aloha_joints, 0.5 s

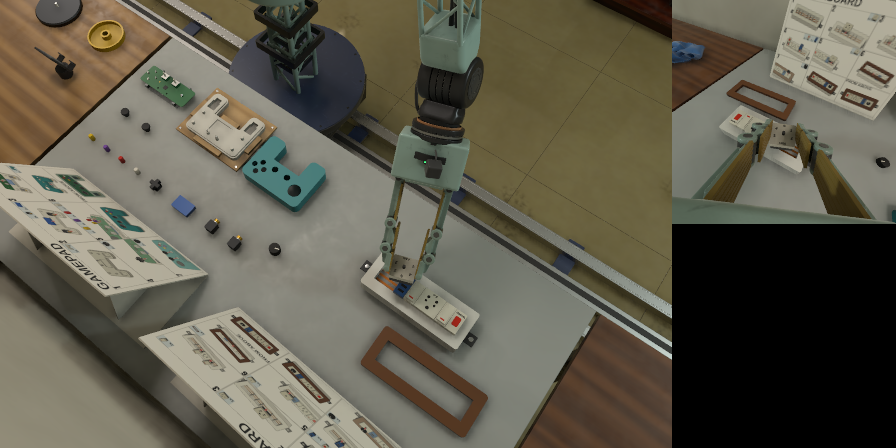R joints 27 57 106 58 -35 -19, 792 -563 122, 26 -67 -70, -94 -35 -2, 46. Torso joints 228. Base. Camera 925 -902 1124, -26 30 -92, 80 60 -3
[0.463, 0.995, 1.845, 1.009, -0.605, -0.337, 0.26, 0.228, 0.000, 0.000, 0.000]

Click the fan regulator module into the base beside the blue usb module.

[0.425, 1.054, 1.679, 1.590, -0.692, -0.598, 0.21, 0.228, 0.000, 0.000, 0.000]
